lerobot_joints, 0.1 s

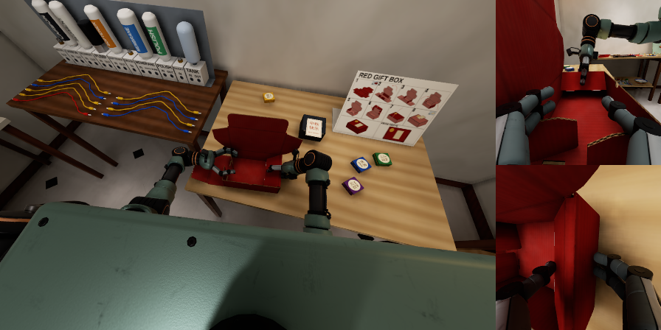R joints -1 -8 99 19 -88 89, 451 -88 41, 18 46 -87, 6 -89 -46, 54, tips 0 -41 145, 12 30 147, -12 30 146. L joints 14 12 53 97 -94 -28, 457 114 87, 3 -100 -6, -100 -3 -9, 70, tips 0 44 146, 12 -44 147, -12 -43 147. Torso joints 756. Base. Camera 111 7 739, 46 6 -88, 12 -99 0
{"right_j1.pos": -1.1, "right_j2.pos": -8.2, "right_j3.pos": 99.5, "right_j4.pos": 19.3, "right_j5.pos": -87.7, "right_j6.pos": 89.3, "right_grip.pos": 43, "right_thumb_x.pos": 0.0, "right_thumb_y.pos": -40.8, "right_thumb_z.pos": 145.2, "right_index_x.pos": 11.5, "right_index_y.pos": 30.3, "right_index_z.pos": 146.6, "right_middle_x.pos": -11.5, "right_middle_y.pos": 29.6, "right_middle_z.pos": 146.2, "left_j1.pos": 13.8, "left_j2.pos": 11.9, "left_j3.pos": 52.8, "left_j4.pos": 97.0, "left_j5.pos": -94.0, "left_j6.pos": -28.1, "left_grip.pos": 55, "left_thumb_x.pos": 0.0, "left_thumb_y.pos": 43.7, "left_thumb_z.pos": 145.5, "left_index_x.pos": 11.5, "left_index_y.pos": -43.6, "left_index_z.pos": 146.8, "left_middle_x.pos": -11.5, "left_middle_y.pos": -42.6, "left_middle_z.pos": 146.9, "t1.pos": 756.5, "forward.pos": 0.0, "left.pos": 0.0, "turn_left.pos": 0.0}

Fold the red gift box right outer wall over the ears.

{"right_j1.pos": 1.4, "right_j2.pos": -8.8, "right_j3.pos": 96.3, "right_j4.pos": 16.7, "right_j5.pos": -89.9, "right_j6.pos": 90.5, "right_grip.pos": 35, "right_thumb_x.pos": 0.0, "right_thumb_y.pos": -34.6, "right_thumb_z.pos": 145.1, "right_index_x.pos": 11.5, "right_index_y.pos": 25.3, "right_index_z.pos": 145.5, "right_middle_x.pos": -11.5, "right_middle_y.pos": 28.5, "right_middle_z.pos": 146.2, "left_j1.pos": 14.8, "left_j2.pos": 11.7, "left_j3.pos": 49.0, "left_j4.pos": 97.0, "left_j5.pos": -94.6, "left_j6.pos": -28.8, "left_grip.pos": 57, "left_thumb_x.pos": 0.0, "left_thumb_y.pos": 44.8, "left_thumb_z.pos": 145.4, "left_index_x.pos": 11.5, "left_index_y.pos": -43.7, "left_index_z.pos": 146.8, "left_middle_x.pos": -11.5, "left_middle_y.pos": -44.0, "left_middle_z.pos": 146.7, "t1.pos": 755.4, "forward.pos": 0.0, "left.pos": 0.1, "turn_left.pos": 0.0}
